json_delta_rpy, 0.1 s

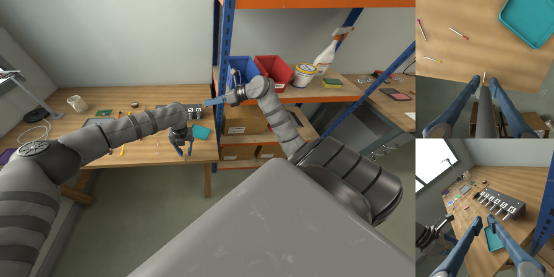R 533 -382 207, 72 49 -49, 40 -87 -29, 12. L 457 -183 38, 0 0 -100, -54 -84 0, 24. Camera 81 -45 621, 51 -38 -78, -60 -80 0

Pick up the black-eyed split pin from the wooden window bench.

{"right": {"position": {"x": 4.3, "y": 1.3, "z": -16.2}, "rotation": {"roll": -1.5, "pitch": -3.1, "yaw": 2.1}}}
